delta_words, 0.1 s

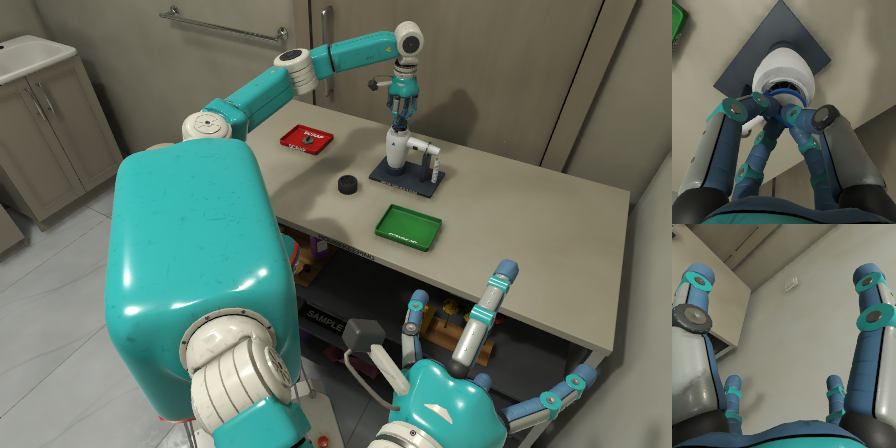R 134 327 204, 62 7 78, 78 -13 -61, 126, tips 0 -73 123, 72 0 123, 0 72 123, -72 0 123. L 175 599 1071, 0 100 0, -86 0 51, 0, tips 0 6 122, 14 0 123, 0 -8 123, -16 0 123. Base. Camera 796, -1 69 73, 100 1 0

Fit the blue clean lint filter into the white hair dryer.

R right 0 L down 10 near 1 tipaway 0 close 1t500492495i487500493m500512493r513500493
